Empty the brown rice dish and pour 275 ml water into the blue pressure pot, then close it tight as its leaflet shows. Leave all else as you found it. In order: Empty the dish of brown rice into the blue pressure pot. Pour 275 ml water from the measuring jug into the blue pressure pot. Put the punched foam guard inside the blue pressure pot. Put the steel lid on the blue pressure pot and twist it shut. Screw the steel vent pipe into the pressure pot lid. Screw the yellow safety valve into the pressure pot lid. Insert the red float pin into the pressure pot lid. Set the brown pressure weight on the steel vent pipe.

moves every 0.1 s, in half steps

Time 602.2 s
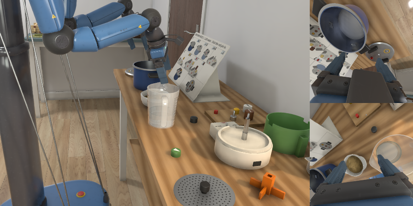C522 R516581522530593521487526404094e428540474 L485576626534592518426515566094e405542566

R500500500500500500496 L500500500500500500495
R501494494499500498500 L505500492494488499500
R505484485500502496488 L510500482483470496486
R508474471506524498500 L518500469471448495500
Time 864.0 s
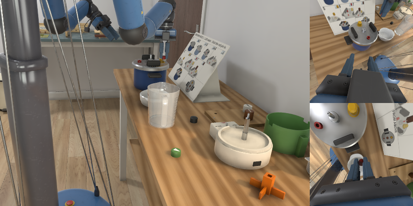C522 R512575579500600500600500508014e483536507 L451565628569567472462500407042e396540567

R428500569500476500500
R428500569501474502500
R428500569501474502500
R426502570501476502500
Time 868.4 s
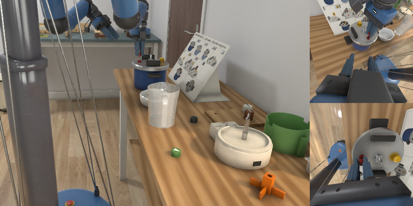C522 R484580606500600500592500540014e476526526 L451565628569567472462500407042e396540567

hold
hold
hold
hold
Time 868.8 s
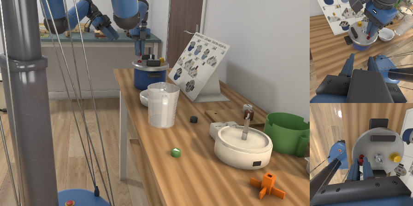C522 R484580606500600500592500540014e476526526 L451565628569567472462500407042e396540567

hold
hold
hold
hold
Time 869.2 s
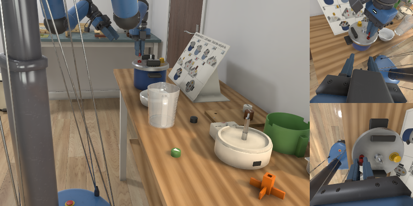C522 R484580606500600500592500540014e476526526 L451565628569567472462500407042e396540567

hold
hold
hold
hold
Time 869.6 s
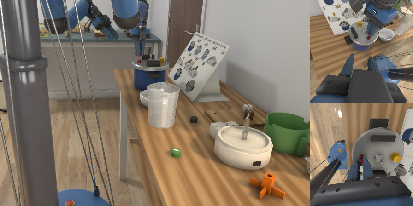C522 R484580606500600500592500540014e476526526 L451565628569567472462500407042e396540567

hold
hold
hold
hold
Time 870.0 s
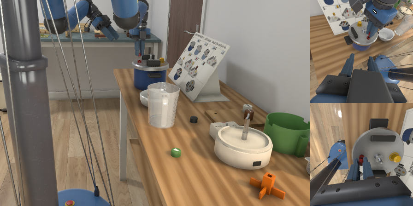C522 R484580606500600500592500540014e476526526 L451565628569567472462500407042e396540567

R502510499
R504520500
R504520500
R502516499
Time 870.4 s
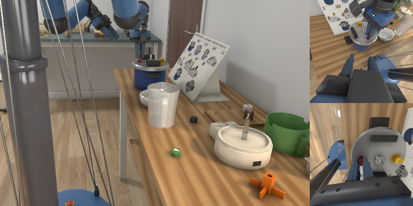C522 R485583606500600500592500540014e476526526 L451565628569567472462500407042e396540567

hold
hold
hold
hold
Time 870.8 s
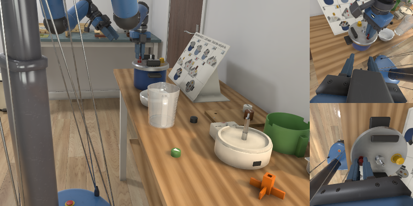C522 R485584605500600500592500540014e476526526 L451565628569567472462501407042e396540567

hold
hold
hold
hold
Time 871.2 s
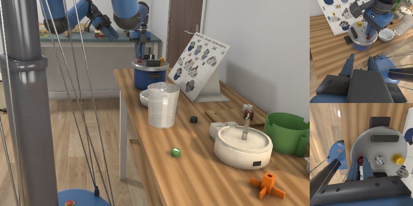C522 R485584605500600500592500540014e476526526 L451565628569567472462501407042e396540567

R500508500
R500512500
R502514499
R502516499
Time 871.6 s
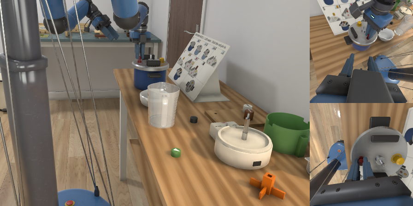C522 R485584605500600500592500540014e476526526 L451564628569567472462501407042e396540567

R502518499
R502520499
hold
hold
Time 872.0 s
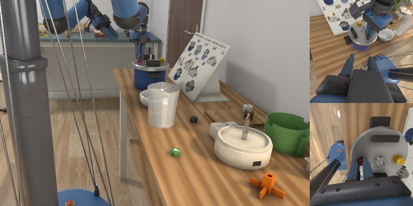C522 R485584605500600500592499540014e476526526 L451564628569567473462501407042e396540567

hold
hold
hold
hold
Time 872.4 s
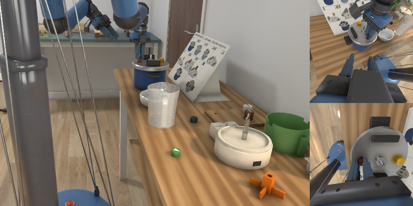C522 R485584605500600500592499540014e476526526 L451564628569567473462501407042e396540567

hold
R502520499
R502522499
R502524499
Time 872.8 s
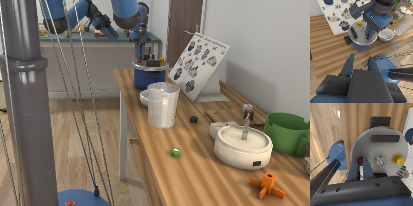C522 R485584605500600500592499540014e476526526 L451564628569567473462501407042e396540567

R502526499
hold
hold
hold
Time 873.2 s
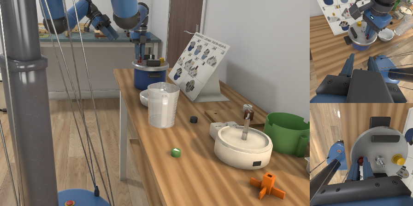C522 R485585605500600501592499540014e476526526 L451564627569567473462501407042e396540567

hold
hold
hold
hold
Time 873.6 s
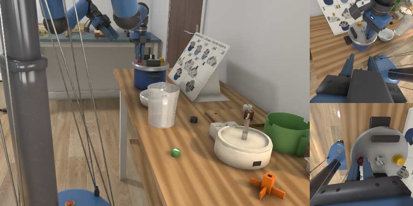C522 R485585605500600501592499540014e476526526 L451564627569567473462501407042e396540567

R502526499
R502528499
R502530499
R502528499
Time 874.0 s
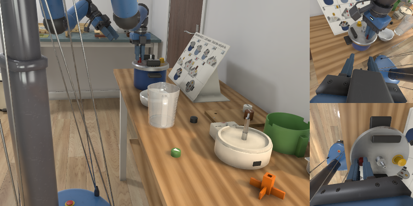C522 R485586606500600500592499540014e476526526 L451564628569567473462501407042e396540567

hold
hold
hold
hold
